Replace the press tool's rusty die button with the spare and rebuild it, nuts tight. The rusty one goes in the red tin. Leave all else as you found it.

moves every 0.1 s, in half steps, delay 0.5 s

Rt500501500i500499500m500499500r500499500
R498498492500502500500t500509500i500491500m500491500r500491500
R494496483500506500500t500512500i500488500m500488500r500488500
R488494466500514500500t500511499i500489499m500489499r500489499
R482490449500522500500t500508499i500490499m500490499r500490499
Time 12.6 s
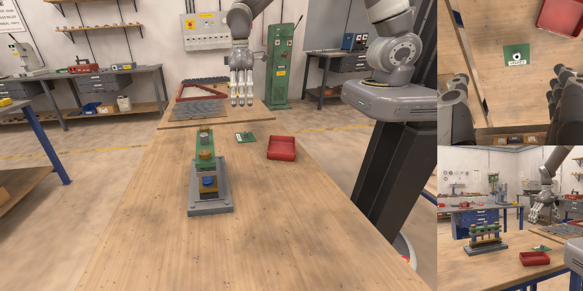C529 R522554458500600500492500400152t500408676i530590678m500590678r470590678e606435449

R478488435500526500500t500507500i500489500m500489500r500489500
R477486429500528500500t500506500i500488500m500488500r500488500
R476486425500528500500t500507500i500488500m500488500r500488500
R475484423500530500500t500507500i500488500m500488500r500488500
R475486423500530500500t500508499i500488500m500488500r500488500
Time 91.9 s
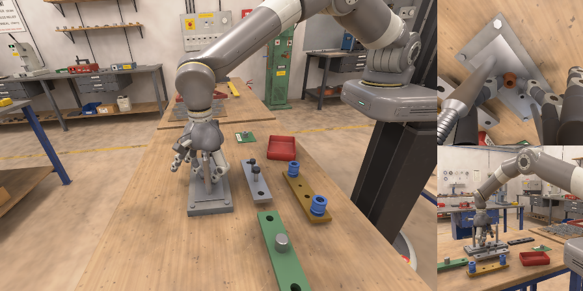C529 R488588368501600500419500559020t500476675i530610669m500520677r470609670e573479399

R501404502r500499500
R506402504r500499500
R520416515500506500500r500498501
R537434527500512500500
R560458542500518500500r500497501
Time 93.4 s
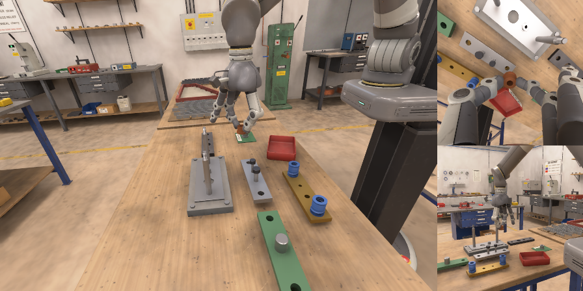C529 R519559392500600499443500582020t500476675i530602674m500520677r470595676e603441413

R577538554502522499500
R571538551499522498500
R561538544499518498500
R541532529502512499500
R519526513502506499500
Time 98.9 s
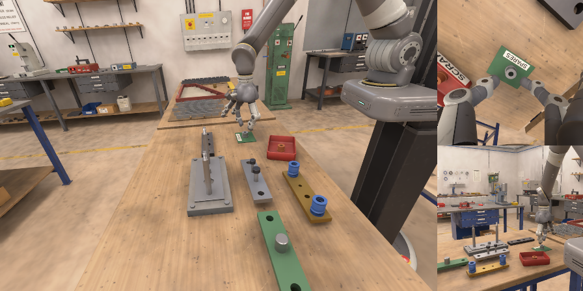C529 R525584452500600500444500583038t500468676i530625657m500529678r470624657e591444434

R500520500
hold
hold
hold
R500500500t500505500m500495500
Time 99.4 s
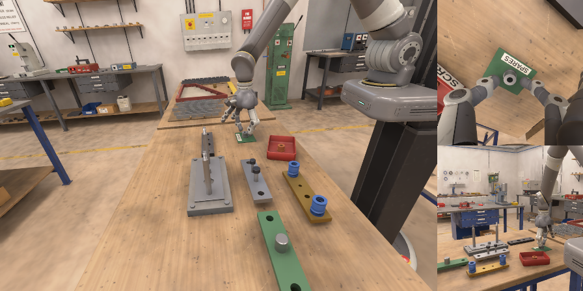C529 R525592452500600500444500583038t500468676i530625657m500529678r470624657e586448434

Rt500513500m500487500
Rt500510500m500492500
Rt500505499i500498502m500494498r500499501
Rt500506497i500493506m500490496r500494505
Rt500509496i500493506m500485494r500493506
Ri500492506m500487496r500492506
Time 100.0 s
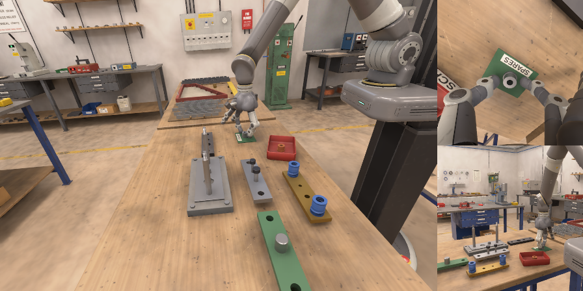C529 R525593452500600500444500583034t500470676i530625657m500527678r470624657e586448434

Ri500492506r500492506
Ri500492506r500492506
Ri500492505r500492505
Ri500492505r500492505
R500496500i500492505r500492505
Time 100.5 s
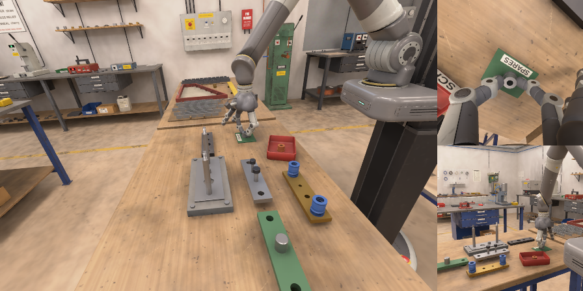C529 R525593452500600500444500583019t500477675i530619662m500520678r470619662e586448434

R499486498i500492505r500492505
R497472495500498500500i500492504m500487495r500492504
R492454477500496500500
R480438458500496500500
R471434439502494499500i500496501r500496501
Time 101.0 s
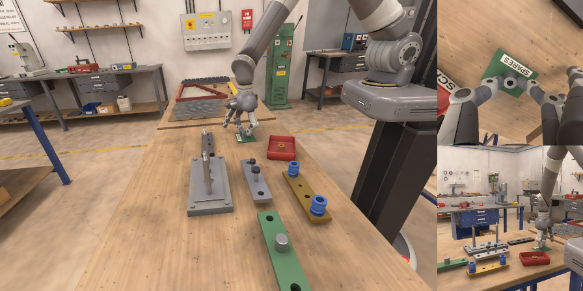C529 R525593452500600500444500583019t500478675i530607670m500520678r470607670e586448434

R467440425502490499500
R464446420500490500500
R461448419500490500500
R461450417500490500500
R461452414500490500500
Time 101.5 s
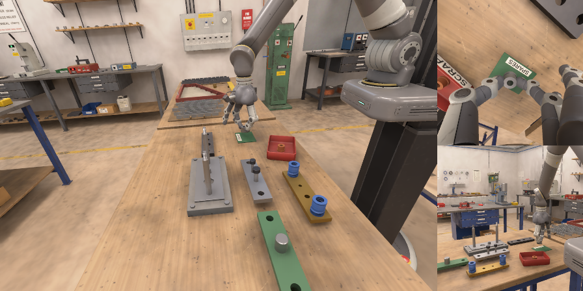C529 R522581446500600500442500581019t500478675i530597675m500520678r470597675e592443430

R461454414500490500500
R460456415497490499500
R459460413497488499500
R459462413500488500500
R460468411500490500500
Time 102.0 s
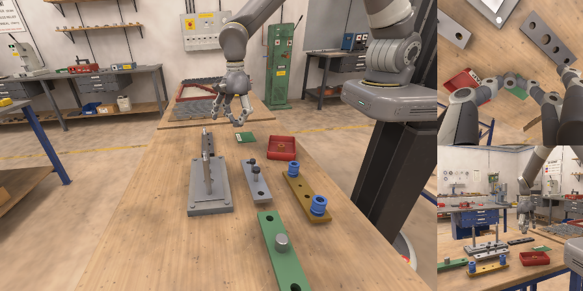C529 R512566422500600501434499575019t500478675i530594676m500520678r470594676e595443422

R459474409498490501500
R457486410498488501500
R457498410500488500500
R461520419501490502500
R470544432499492503500
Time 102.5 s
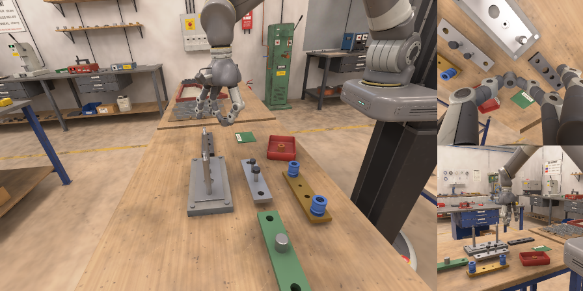C529 R501554398500600500427500568019t500478675i530594676m500520678r470594676e590449414

R479568457
R487588477498498501500
R494596492
R500592500
R502574504
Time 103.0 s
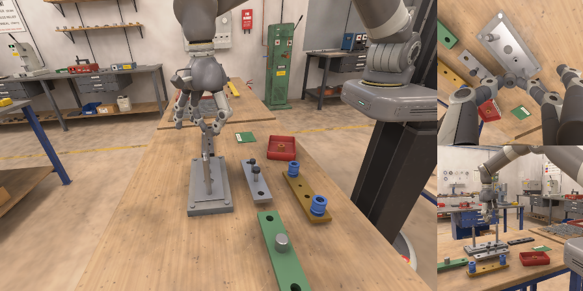C529 R490555373500600501420500560019t500478675i530594676m500520678r470594676e580464403

R502552504
R501532502
R501518502
R500506500
hold
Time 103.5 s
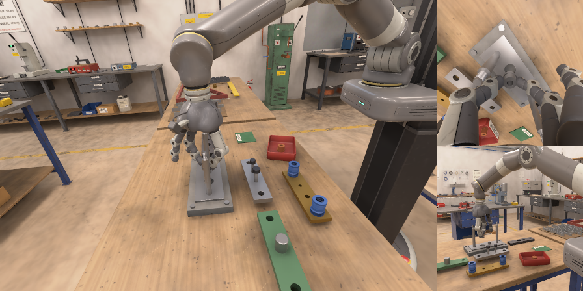C529 R488579368501600500419500559019t500478675i530594676m500520678r470594676e574476400

hold
hold
R501500502
R501502502
R501502502
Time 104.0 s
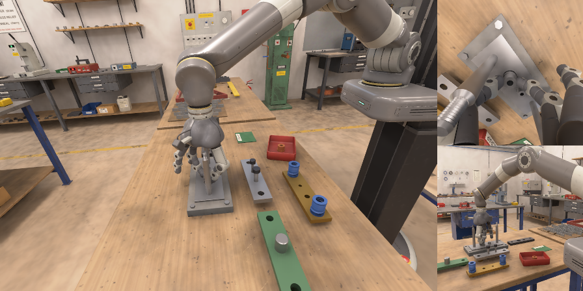C529 R488586368500600500419500559019t500478675i530594676m500520678r470594676e573477400

R501504502
R500504500
R500506500
R500508500
R500506500
R500502500
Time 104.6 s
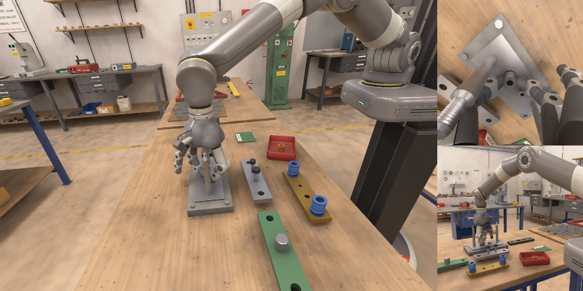C529 R488586369500600500419500559019t500478675i530594676m500520678r470594676e573477400

hold
hold
Rt500504499m500493498
Rt500499500m500499500
Rt500498500m500501500
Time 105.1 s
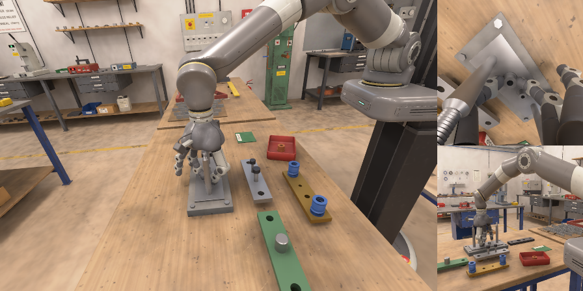C529 R488588368500600500419500559020t500477675i530594676m500520678r470594676e573478399

Rt500497500m500503500
Rt500497500m500504500
Rt500493500i500509496m500508500r500509496
Rt500493500i500519490r500519490
Ri500518490r500518490
Ri500516490m500502500r500516490
Rt500499500i500513491r500513491
R500496500i500510492r500510492
R500486500i500506495r500506495
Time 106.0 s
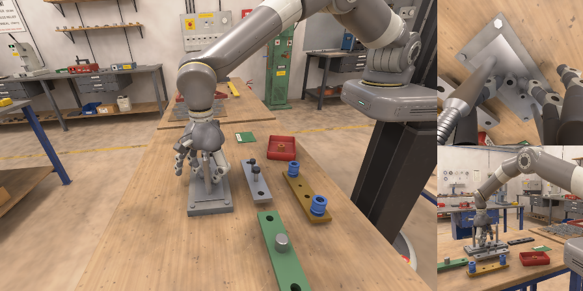C529 R488588368500600500419500559031t500472676i530599674m500526678r470599674e573478399

R500470500i500503497r500503497
R501454502i500502498r500502498
R501454502
R500466500
R500482500
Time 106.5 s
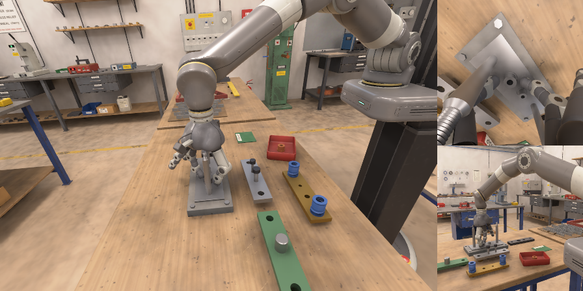C529 R488587368500600500419500559038t500468676i530622659m500529678r470622659e573477399

R500494500
hold
hold
hold
Rt500491504i500495504m500509503r500495504
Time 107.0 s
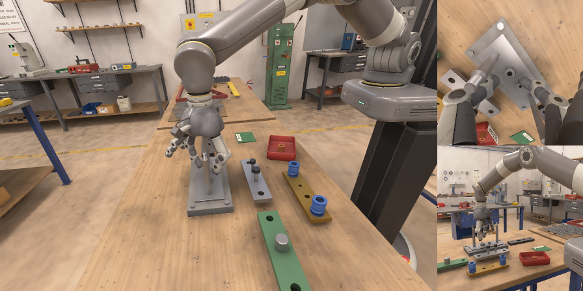C529 R488577369500600500419500559038t500468676i530624657m500529678r470624657e575473400

Rt500472507i500485512m500527505r500485512
Rt500453504i500474518m500548503r500474518
Rt500449497i500472517m500548498r500472517
Rt500464494i500479510m500531495r500479510
Rt500480494m500517495
Rt500490496i500496501r500496501
Rt500495498
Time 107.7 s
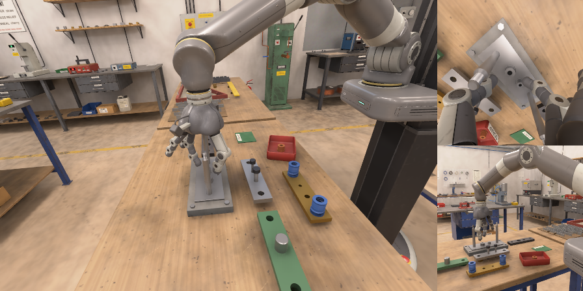C529 R488577369500600500419500559071t500453681i530616664m500547683r470616664e575473400

R500496500t500501499i500495501m500496500r500495501
R500486500t500511500i500487501m500488500r500487501
R500470500t500512500
R500442500t500510499i500490499m500490499r500490499
R500420500t500508499i500490499m500490499r500490499
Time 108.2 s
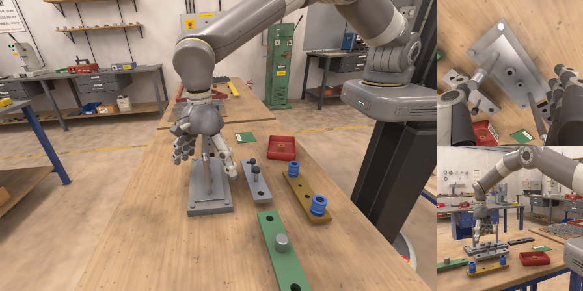C529 R488577369500600500419500559152t500409677i530590678m500589678r470590678e575473400

R501410502t500507500i500490500m500489500r500490500
R501412502t500506500i500488500m500488500r500488500
R500432509500496500500t500507500i500488500m500487500r500488500
R499456521502494499500t500508500i500489500m500488500r500489500
R499484545501488497500t500509500i500488500m500488500r500488500
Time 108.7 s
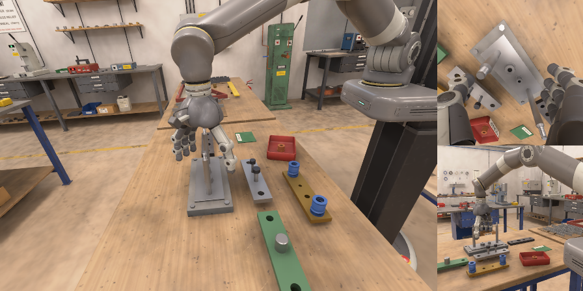C529 R488567368500600500419500559131t500421676i530575678m500575678r470575678e577469402

R495506569499480498500t500509500i500488500m500488500r500488500
R495524587500476500500t500510500i500488500m500488500r500488500
R495534593500474500500t500510499i500495500m500495500r500495500
R496542588500474500500t500511499i500495500m500495500r500495500
R496544588500476500500t500511500i500496500r500496500
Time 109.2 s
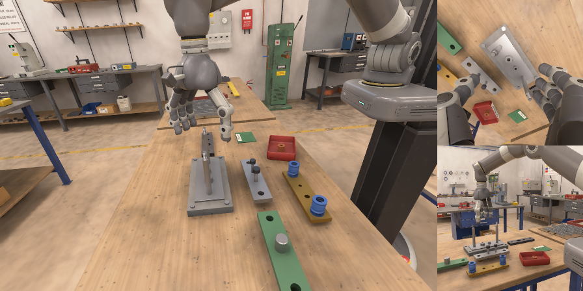C529 R488549372500600500417499556103t500431676i530558678m500557678r470558678e580463405

R496546588500476500500t500511500
R496546588500476500500t500502500m500498500
R496548588500476500500t500504500i500496500m500496500r500496500
R496550586500476500500t500501500i500499500m500499500r500499500
R496550586500476500500t500504500i500498500m500499500r500498500
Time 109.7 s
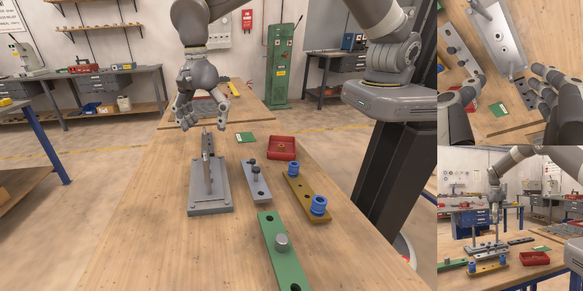C529 R486558396500600500406500535077t500445676i530546678m500545678r470546678e578460417

R496550584500476500500i500501500m500501500r500501500
R497552579500478500500i500500499m500500499r500500499
R498550570501480502500t500502500i500501500m500501500r500501500
R498540547501486502500
R498526523
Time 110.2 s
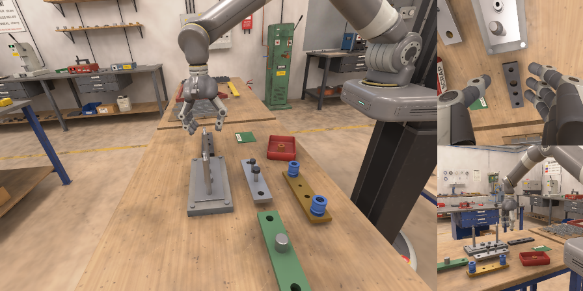C529 R484571420500600500401500511066t500452676i530541678m500541678r470541678e573462429

R499514507
hold
hold
R500498500500498500500
hold
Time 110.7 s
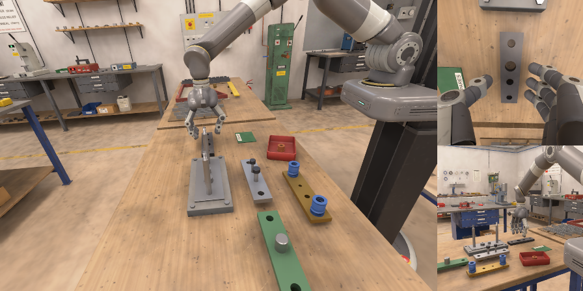C529 R483584438500600500400500493064t500454676i530542678m500542678r470542678e569467438

hold
R500510500
R500524500
R500536500
R500542500500502500500
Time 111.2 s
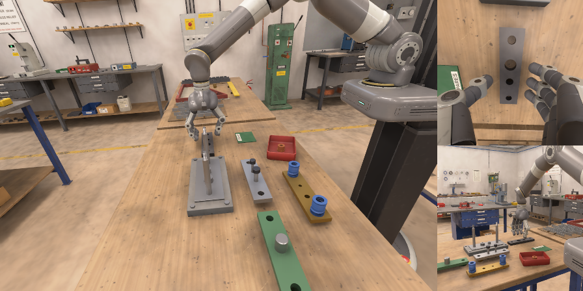C529 R483585438500600500400500493064t500455676i530542678m500542678r470542678e569467438

R500534500
R500522500
R501510502
R501502502
hold
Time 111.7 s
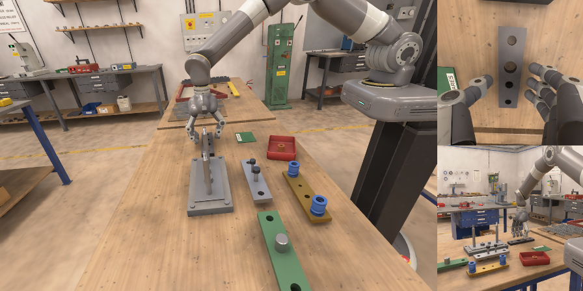C529 R483591438500600500400500493064t500455676i530542678m500542678r470542678e567471438

Rt500504500i500496500m500496500r500496500
Rt500512500i500488500m500488500r500488500
Rt500512500i500488500m500488500r500488500
Rt500512500i500487500m500488500r500488500
Rt500502499i500499499m500499499r500499499
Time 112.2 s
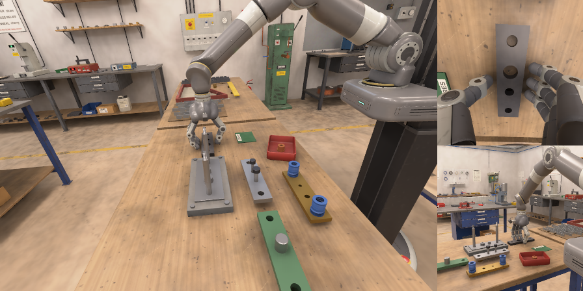C529 R483595439500600500400500493064t500455676i530542678m500542678r470542678e566472438

Rt500513496i500494498m500494498r500494498
Rt500525491i500488496m500488496r500488496
Rt500531488i500484495m500484495r500484495
Rt500529489m500484496
Rt500531489i500482496m500482496r500482496
hold
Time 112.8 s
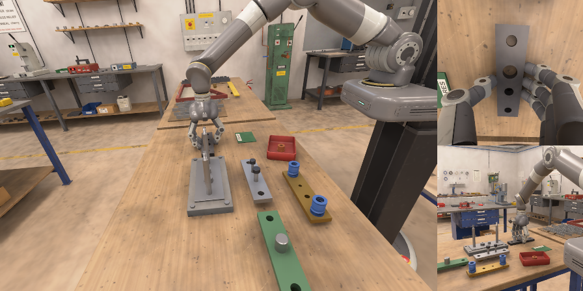C529 R483595439500600500400500493047t500463676i530533679m500533678r470533678e566472438

hold
R500490500
R500478500
R500456500
R500432500
R501406497
R500396496
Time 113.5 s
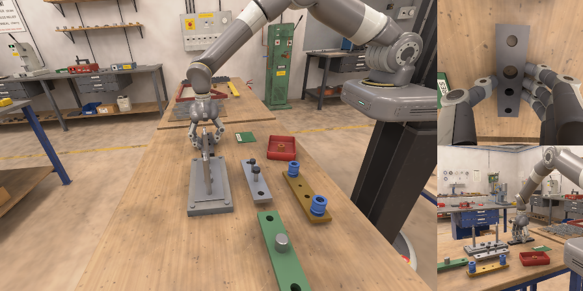C529 R483595439500600500400500493044t500465675i530532678m500532678r470532678e566472438

R499396489
R500402482
R501404471
R503408461
R504418447
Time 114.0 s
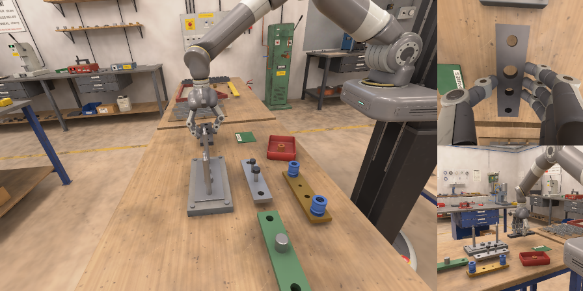C529 R483577438500600500400500493044t500465675i530532678m500532678r470532678e572463438

R506430433
R504446420
R505458413
R505474409
R507486408
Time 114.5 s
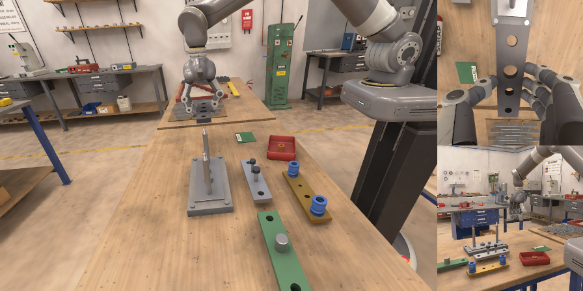C529 R484553429500600500400500493044t500465675i530532678m500532678r470532678e578455434

R505496407
R505502407
R505508409
R506512415
R505512431
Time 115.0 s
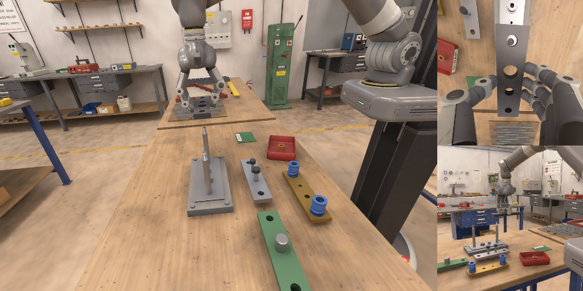C529 R485545405500600500400500493044t500465675i530532678m500532678r470532678e580455424

R504508447
R503504461
R504502471
R504498485
hold
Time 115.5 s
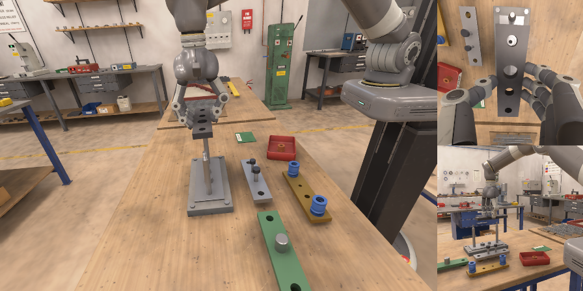C529 R487549381500600500400500493044t500465675i530532678m500532678r470532678e578461413

R501492502
R501492502
hold
R501502502
R501512502
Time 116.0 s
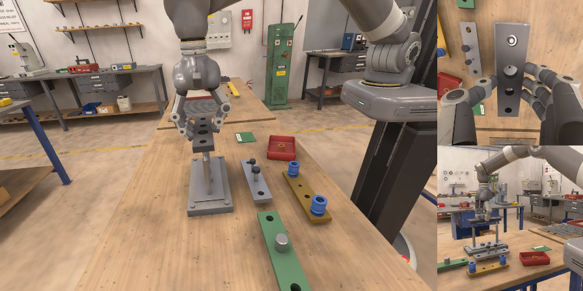C529 R487551374500600500400500493044t500465675i530532678m500532678r470532678e578463410

R503530501
R502546499
R503556501
R501558502
R500562500
